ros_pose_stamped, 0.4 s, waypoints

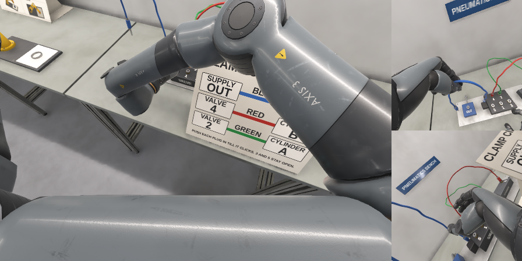R 615 104 209, 99 16 -4, 16 -98 5, 43, tips 17 17 123, 26 76 124, 6 76 125, -13 40 67. L 745 207 403, -6 -33 -94, -97 24 -2, 0, tips 16 -43 124, 24 -51 125, 6 -46 124, -14 -43 57. Base. Head 0 62. Camera 115 1 559, 47 0 -88, 0 -100 0
right_pose: {position: {x: 0.6147, y: 0.1041, z: 0.2092}, orientation: {x: -0.716, y: -0.078, z: -0.692, w: 0.038}}
right_gripper: {position: 0.0429}
right_thumb: {thumb_x: 0.0170, thumb_y: 0.0169, thumb_z: 0.1233}
right_index: {index_x: 0.0262, index_y: 0.0761, index_z: 0.1243}
right_middle: {middle_x: 0.0056, middle_y: 0.0764, middle_z: 0.1248}
right_ring: {ring_x: -0.0131, ring_y: 0.0399, ring_z: 0.0666}
left_pose: {position: {x: 0.7452, y: 0.2065, z: 0.4029}, orientation: {x: 0.604, y: -0.778, z: 0.115, w: 0.127}}
left_gripper: {position: 0.0000}
left_thumb: {thumb_x: 0.0160, thumb_y: -0.0434, thumb_z: 0.1237}
left_index: {index_x: 0.0238, index_y: -0.0506, index_z: 0.1249}
left_middle: {middle_x: 0.0056, middle_y: -0.0464, middle_z: 0.1241}
left_ring: {ring_x: -0.0135, ring_y: -0.0426, ring_z: 0.0566}
base: {forward: 0.0000, left: 0.0000, turn_left: 0.000}
head: {pan: 0.000, tilt: 1.081}

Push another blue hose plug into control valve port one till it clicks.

right_pose: {position: {x: 0.6148, y: 0.1041, z: 0.2091}, orientation: {x: -0.716, y: -0.078, z: -0.693, w: 0.038}}
right_gripper: {position: 0.0430}
right_thumb: {thumb_x: 0.0171, thumb_y: 0.0167, thumb_z: 0.1233}
right_index: {index_x: 0.0258, index_y: 0.0762, index_z: 0.1242}
right_middle: {middle_x: 0.0056, middle_y: 0.0766, middle_z: 0.1249}
right_ring: {ring_x: -0.0134, ring_y: 0.0399, ring_z: 0.0667}
left_pose: {position: {x: 0.7594, y: 0.1894, z: 0.4434}, orientation: {x: 0.604, y: -0.779, z: 0.115, w: 0.127}}
left_thumb: {thumb_x: 0.0215, thumb_y: -0.0734, thumb_z: 0.1087}
left_index: {index_x: 0.0219, index_y: -0.0327, index_z: 0.1173}
left_middle: {middle_x: 0.0056, middle_y: -0.0332, middle_z: 0.1155}
left_ring: {ring_x: -0.0134, ring_y: -0.0422, ring_z: 0.0565}
